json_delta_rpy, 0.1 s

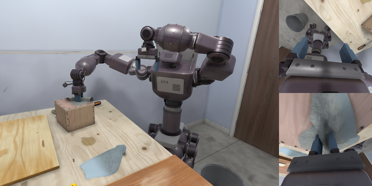R 563 -539 970, 0 -1 -100, -93 -37 0, 22. L 549 -54 1225, 0 0 -100, 0 -100 0, 94. Camera 1365 260 1349, -88 -38 -29, -41 91 3

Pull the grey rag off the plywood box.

{"right": {"position": {"x": 1.1, "y": 0.7, "z": 7.0}, "rotation": {"roll": 0.3, "pitch": 0.0, "yaw": -0.3}, "grip": 0.13}}
